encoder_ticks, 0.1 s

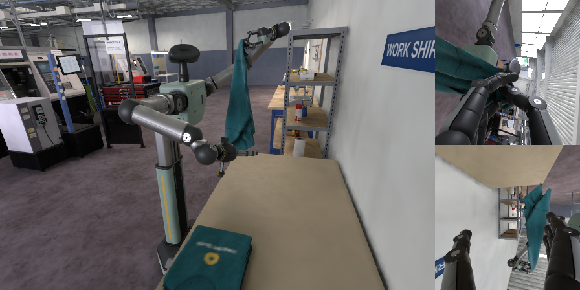R joints 0 98 -14 86 -31 76 -47, 484 -442 441, 24 92 -32, -97 22 -8, 126, tips 0 -75 145, 23 74 147, 0 74 147, -23 74 147. L joints 119 25 -76 59 -22 115 -81, 410 65 882, -84 -49 -26, -22 -13 97, 0, tips 0 -5 139, 23 8 140, 0 -19 150, -23 3 143. Torso joints 873. Base. Camera 686 -1312 822, -29 88 -36, 95 30 -3
2052,3167,1886,3026,1695,2911,1516,126,0,-75,145,23,74,147,0,74,147,-23,74,147,3406,2331,1186,2724,1800,3357,1124,0,0,-5,139,23,8,140,0,-19,150,-23,3,143,873,0,0,2048

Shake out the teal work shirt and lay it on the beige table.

2121,3096,1834,3012,1663,2924,1481,126,0,-75,145,23,74,147,0,74,147,-23,74,147,3405,2331,1185,2722,1800,3358,1125,0,0,-20,128,23,7,140,0,11,137,-23,10,139,873,0,0,2048
